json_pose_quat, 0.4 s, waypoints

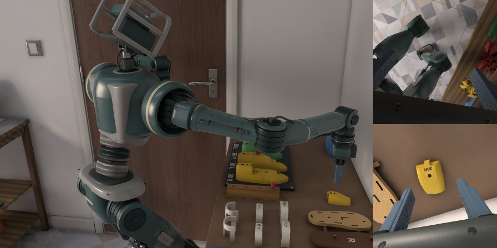R 467 -566 92, 0 1 -100, 85 53 1, 62. L 250 120 202, 0 -1 -100, 70 -71 1, 110. Base. Camera -588 -1121 716, 57 74 -36, 78 -62 -4
{"right": {"position": [0.467, -0.566, 0.092], "rotation": [0.003, -0.487, -0.873, -0.006], "gripper": 0.062}, "left": {"position": [0.250, 0.120, 0.202], "rotation": [0.004, 0.925, 0.381, 0.001], "gripper": 0.110}, "base": [0.000, 0.000, 0.000]}

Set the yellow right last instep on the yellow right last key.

{"right": {"position": [0.465, -0.576, 0.084], "rotation": [0.002, -0.500, -0.866, -0.006]}, "left": {"position": [0.251, 0.120, 0.202], "rotation": [0.004, 0.925, 0.380, -0.001]}}
